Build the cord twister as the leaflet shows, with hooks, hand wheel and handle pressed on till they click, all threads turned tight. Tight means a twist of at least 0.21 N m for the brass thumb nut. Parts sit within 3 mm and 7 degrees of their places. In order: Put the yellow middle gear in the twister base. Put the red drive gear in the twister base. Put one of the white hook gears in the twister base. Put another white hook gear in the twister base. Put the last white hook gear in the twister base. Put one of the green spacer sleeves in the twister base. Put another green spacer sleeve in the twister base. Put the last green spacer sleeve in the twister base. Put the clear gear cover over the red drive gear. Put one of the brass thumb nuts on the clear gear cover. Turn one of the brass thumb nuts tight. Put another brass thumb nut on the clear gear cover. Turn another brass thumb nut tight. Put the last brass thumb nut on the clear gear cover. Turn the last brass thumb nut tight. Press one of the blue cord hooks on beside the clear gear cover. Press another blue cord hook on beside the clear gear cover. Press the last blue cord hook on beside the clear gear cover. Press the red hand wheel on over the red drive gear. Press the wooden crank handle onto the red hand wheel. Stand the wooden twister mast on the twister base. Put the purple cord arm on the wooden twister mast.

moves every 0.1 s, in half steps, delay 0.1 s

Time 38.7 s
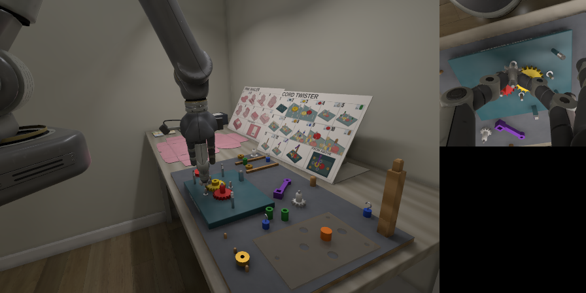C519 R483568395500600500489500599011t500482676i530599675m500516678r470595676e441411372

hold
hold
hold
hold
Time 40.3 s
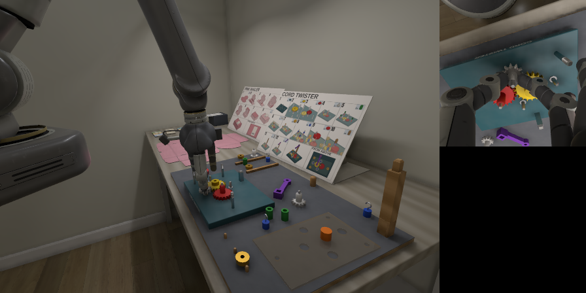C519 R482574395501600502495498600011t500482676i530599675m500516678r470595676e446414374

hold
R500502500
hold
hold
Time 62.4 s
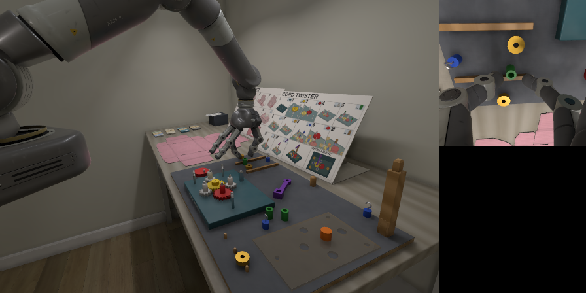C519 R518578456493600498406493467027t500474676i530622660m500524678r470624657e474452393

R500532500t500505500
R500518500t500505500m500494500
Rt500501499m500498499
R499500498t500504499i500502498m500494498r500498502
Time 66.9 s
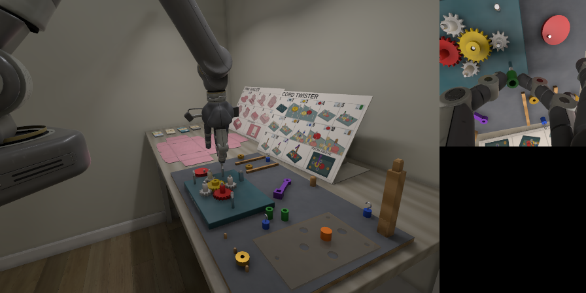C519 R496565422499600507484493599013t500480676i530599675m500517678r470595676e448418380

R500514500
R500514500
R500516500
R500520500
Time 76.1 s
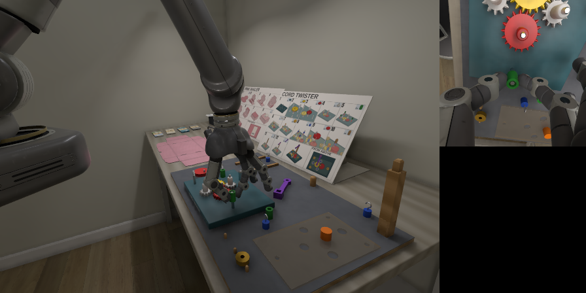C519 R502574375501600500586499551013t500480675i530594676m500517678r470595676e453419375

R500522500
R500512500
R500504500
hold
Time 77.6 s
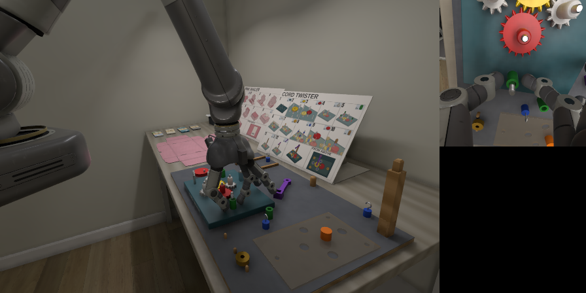C519 R502579375501600500586499551026t500474676i530610668m500523678r470613666e457422375

R500494500t500499500i500511491r500509493
R500484500i500508494r500506495
R500470500i500505496
R502456499500502500500r500501499
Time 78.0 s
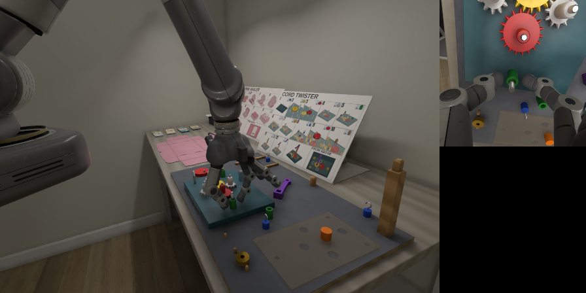C519 R502577375501600500586499551027t500474676i530624658m500524678r470624658e455421375

R510448497500504500500
R521446494500506500500
R531460493501510502500
R542484488499516502500
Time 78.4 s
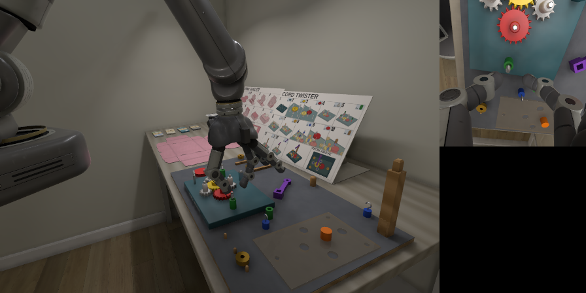C519 R505566375501600501588499548027t500473676i530625657m500524678r470624657e448416373

R552508485498518501500
R560528485500520500500
R560538485502522499500
R554540486500520500500
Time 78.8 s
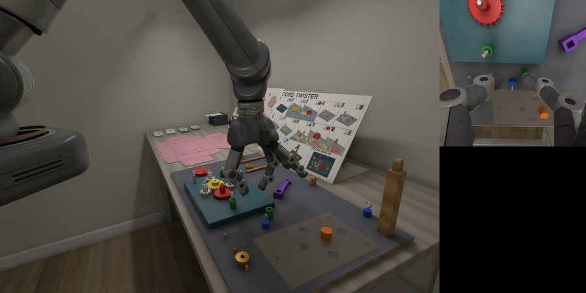C519 R517568372500600500594500534028t500473676i530625657m500524678r470624657e454420374

R541536490500514500500
R521528494
R507518496501504498500
hold
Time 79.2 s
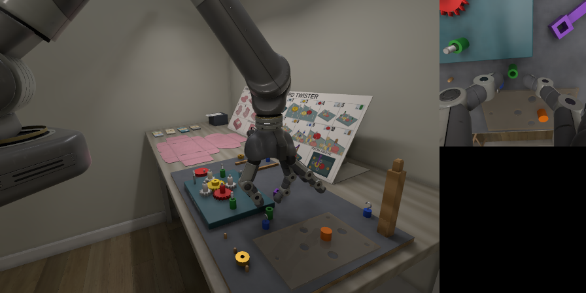C519 R524576370499600500597500526028t500473676i530625657m500524678r470624657e464428376

R500502500
hold
hold
R500506500
R500514500499500502500
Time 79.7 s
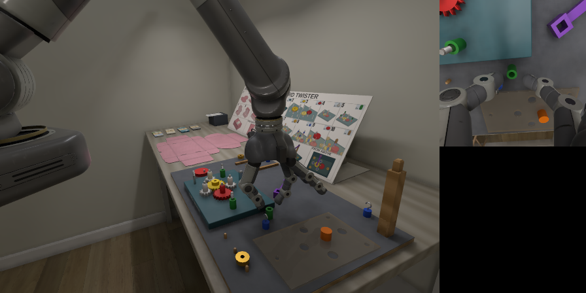C519 R525576370500600501597499525028t500473676i530625657m500524678r470624657e464429375

R502524499
R502530499t500504500m500496500
R499528498m500495500
R500518500t500504500
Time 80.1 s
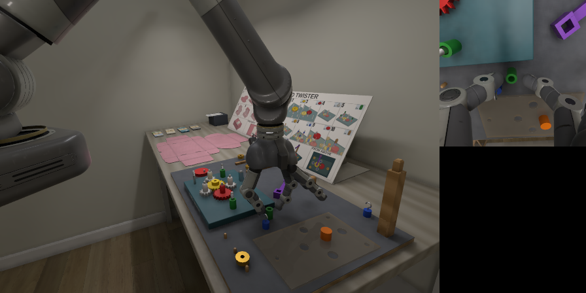C519 R525581369499600500597501525026t500474676i530625657m500524678r470624657e467432376

R499508502t500504500m500495500
Rt500504500m500495500
R500500500t500504500
Rt500501500m500497499
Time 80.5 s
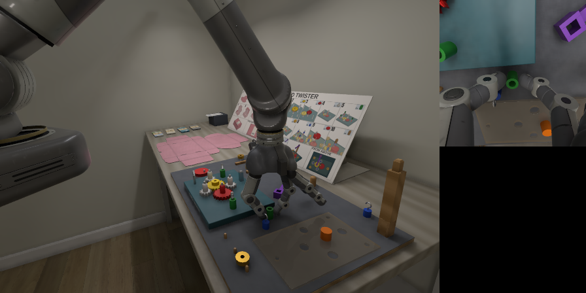C519 R525584370499600500597501525016t500479676i530625657m500518678r470624657e469434376

Rt500503498i500496504m500493497r500495504
R500494500t500505498i500493506m500492496r500493506
R498484501t500506498i500493506m500491497r500492506
R498474501500498500500i500492506r500492506
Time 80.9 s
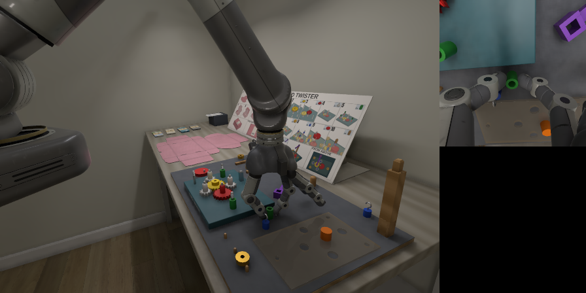C519 R525583370499600500597501525014t500479675i530622660m500516677r470621660e469433376

R495464504i500492506m500492498r500492506
R485450513500494500500i500492506r500492505
R473440522500490500500i500492505m500492497r500492505
R457442538500484500500i500492505r500492505
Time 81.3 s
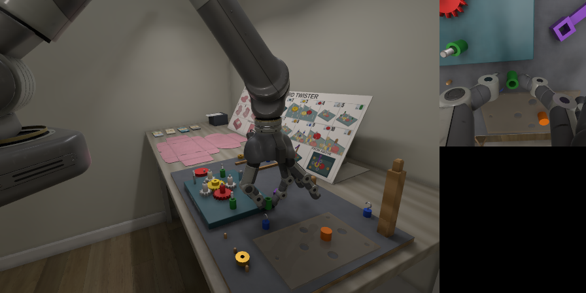C519 R523575371500600500596500528013t500480675i530612667m500517678r470611667e463428376

R441450548498478501500i500494504r500492505
R432464559498474501500i500493504r500492505
R427476563501470502500i500495503r500491504
R425488564501470502500i500498501r500494503
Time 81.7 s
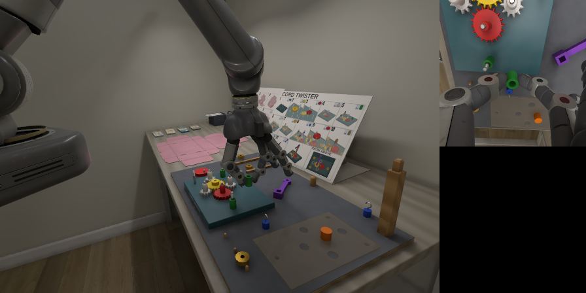C519 R511564381500600500591500542013t500480675i530604672m500516678r470602673e449418377

R425494564501470502500i500498501r500496502
R424498568500470500500
R423498566500470500500
R423498564499470502500
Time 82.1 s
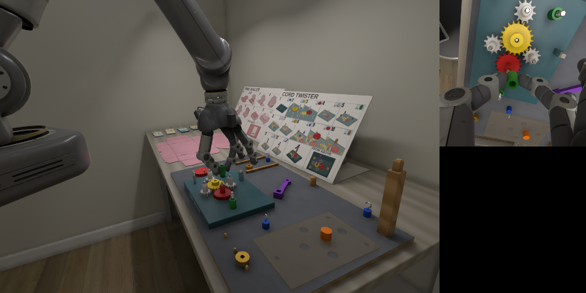C519 R494562395500600500578500562013t500480675i530600674m500516678r470595676e439413379

R427498563501472502500
R437502556501476502500
R448502544501480502500
R465508529500486500500
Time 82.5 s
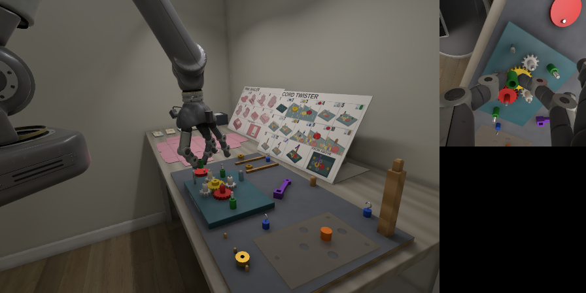C519 R478562408500600500563500577013t500480675i530600675m500516678r470595676e431411382

R482514516500492500500
R493512506
hold
hold
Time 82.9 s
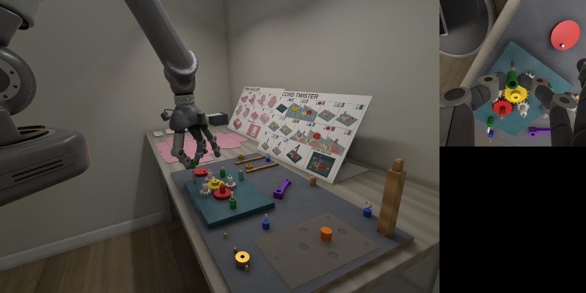C519 R473565413500600499558501582013t500480675i530600675m500516678r470595676e430411384

hold
R498506501504500499500
R498512499505500496500
R498514499
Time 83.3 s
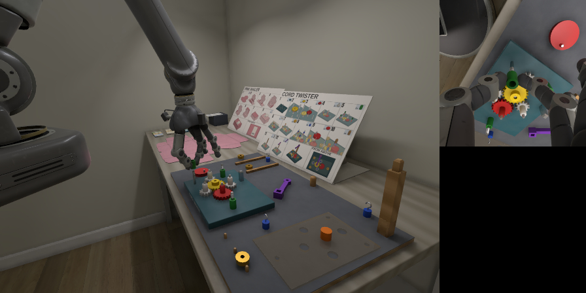C519 R473565413500600500558500582013t500480675i530600675m500516678r470595676e431411384

R498512501
R501514502
R502516499
R500522500
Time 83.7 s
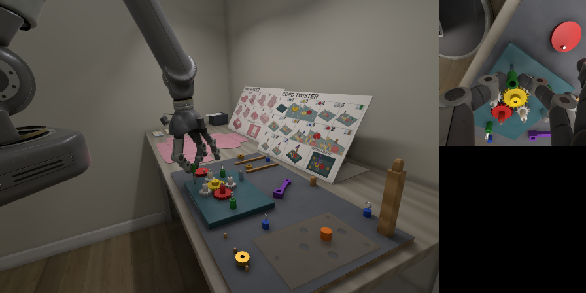C519 R473568413501600502558498582013t500480675i530600675m500516678r470595676e432412385

R500528500
R500530500
R500530500
R500528500
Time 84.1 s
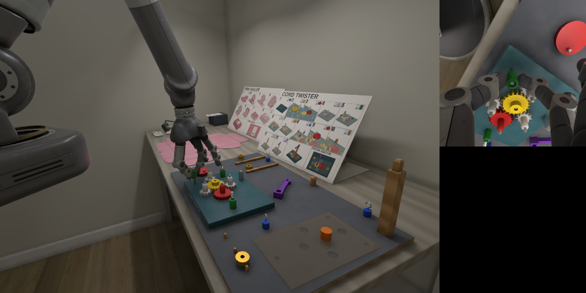C519 R473574413501600502558498582013t500480675i530600675m500516678r470595676e436416388

R500524500
hold
R499504498
hold
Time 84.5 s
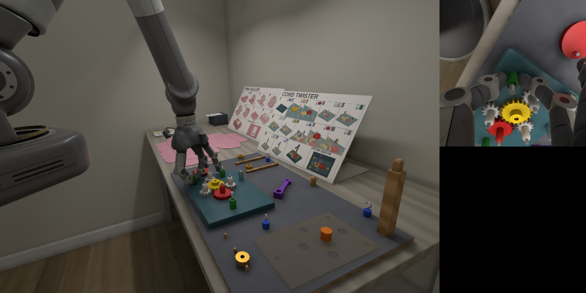C519 R473579413501600502558498582013t500480675i530600675m500516678r470595676e440419391

hold
Rt500504499i500499500m500494498
Rt500501499m500498499
Rt500499500i500501500m500501500
Rt500498500i500501500m500502500
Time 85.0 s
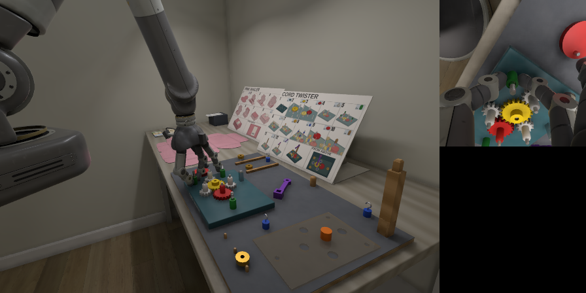C519 R473579413501600502558498582014t500480675i530599675m500517678r470595676e440419390

Rt500497500m500503500
Rt500495500m500504500
Rt500495500i500512493m500506500r500514492
Rt500497500i500514491r500517491
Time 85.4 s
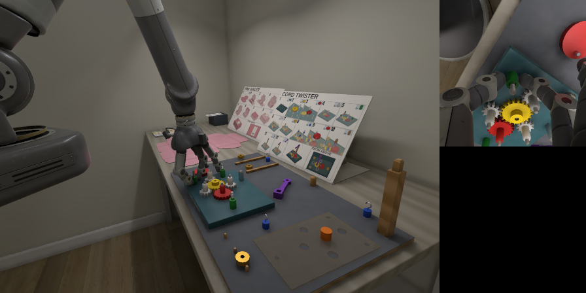C519 R473579413501600502558498582020t500477675i530600675m500520678r470595676e440419390

Ri500512492r500517490
Ri500513490r500516489
R500496500i500514489r500512490
R500486500r500510492
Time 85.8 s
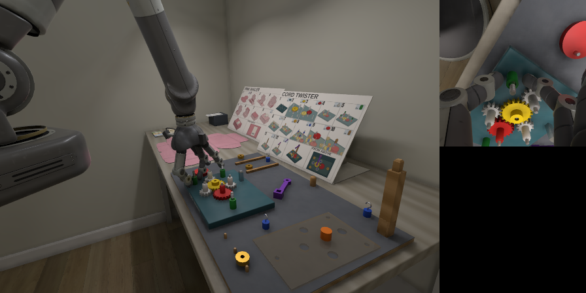C519 R473579413501600502558498582027t500474676i530612667m500524678r470615665e440419390

R502474499i500505496
R505460496500502500500i500503497
R512446490500504500500e464470477
R526434476500510500500e463468467
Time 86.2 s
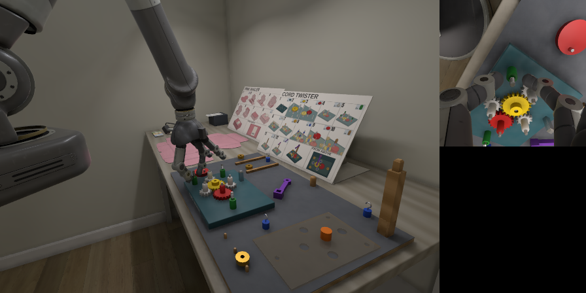C519 R473574412501600502558498581027t500474675i530623658m500525678r470625657e436415387

R541430463500514500500t500497500i500503497m500502500e473470456
R557440452498520501500i500504496e488480458
R567450443499524502500e501490466
R574462439499524502500
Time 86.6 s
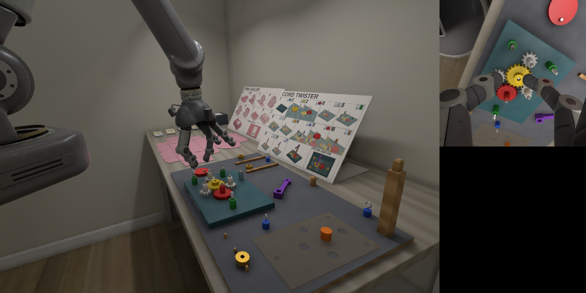C519 R482559405502600502566497575030t500472676i530622660m500526678r470625657e430409379

R575472436498526501500
R577478434500526500500
R577480434500526500500
R577482434498528501500
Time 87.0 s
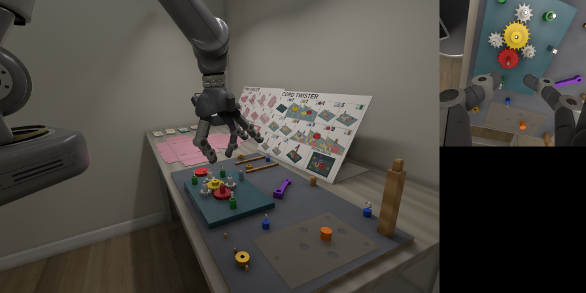C519 R499552391501600501580498560032t500471676i530622659m500526678r470625657e434409374

R577482436498528501500
R577482436500526500500
R577482434499526498500
R577482434499526498500
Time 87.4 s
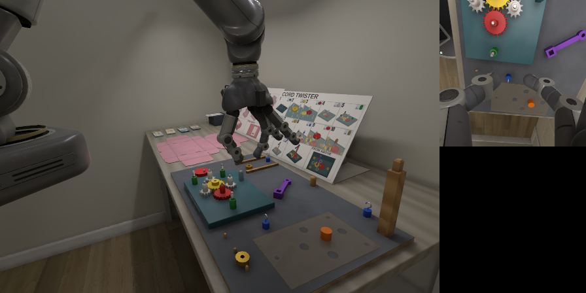C519 R516548377500600501591499542032t500471676i530622659m500526678r470625657e443412372

R577482434500526500500
R577484434500526500500
R577488434500526500500
R573498437500526500500
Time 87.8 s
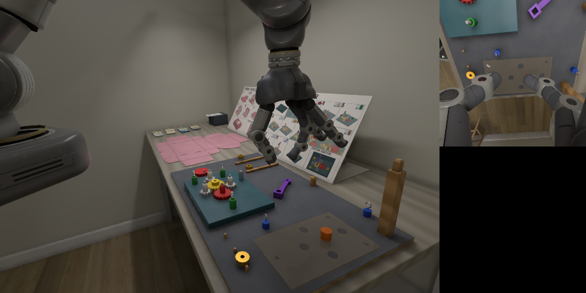C519 R533544362500600501597500523032t500471676i530622659m500526678r470625657e453418370

R568512441499524498500
R554530455499518498500
R535542469499512498500
R518540484499506498500
